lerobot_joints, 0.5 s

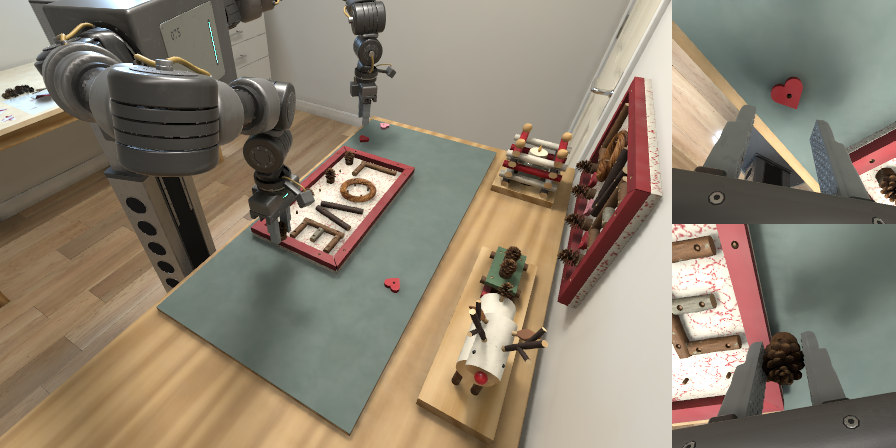R joints 103 39 -115 135 -71 -4 18, 387 -256 93, 0 0 -100, -26 -97 0, 29. L joints 104 43 -117 112 -70 3 -1, 479 310 92, 0 -1 -100, 37 -93 0, 46. Torso joints 752. Base. Camera 619 -780 630, -15 72 -68, 98 21 0
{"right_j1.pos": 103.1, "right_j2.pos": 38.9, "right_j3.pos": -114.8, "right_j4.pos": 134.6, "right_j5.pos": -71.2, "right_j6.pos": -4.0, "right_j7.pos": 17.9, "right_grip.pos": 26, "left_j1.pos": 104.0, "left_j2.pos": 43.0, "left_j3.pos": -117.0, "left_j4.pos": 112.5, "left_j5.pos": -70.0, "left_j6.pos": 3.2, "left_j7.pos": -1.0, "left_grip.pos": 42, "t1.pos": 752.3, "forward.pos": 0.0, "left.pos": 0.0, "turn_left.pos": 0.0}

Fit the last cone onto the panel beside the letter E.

{"right_j1.pos": 98.4, "right_j2.pos": 22.7, "right_j3.pos": -112.3, "right_j4.pos": 135.7, "right_j5.pos": -70.7, "right_j6.pos": -7.8, "right_j7.pos": 35.2, "right_grip.pos": 1, "left_j1.pos": 103.9, "left_j2.pos": 42.8, "left_j3.pos": -117.0, "left_j4.pos": 112.3, "left_j5.pos": -70.0, "left_j6.pos": 3.2, "left_j7.pos": -0.9, "left_grip.pos": 42, "t1.pos": 752.5, "forward.pos": 0.0, "left.pos": 0.0, "turn_left.pos": 0.0}
